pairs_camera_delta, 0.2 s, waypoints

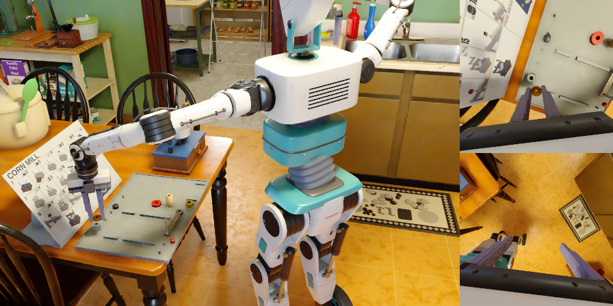R 397 -459 1853, 3 87 49, 86 -27 43, 128. L -445 212 1465, 2 87 49, 97 -14 20, 27. Base. Camera 1732, -3 -87 -49

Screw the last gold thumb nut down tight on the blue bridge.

R: position x=+0 y=+0 z=+0 rotation rx=+0.0 ry=+0.0 rz=+0.1 | L: position x=+21 y=-43 z=+27 rotation rx=-0.2 ry=-6.7 rz=-3.8 grip=-27 | base forward=+0 left=+0 turn_left=+0.0
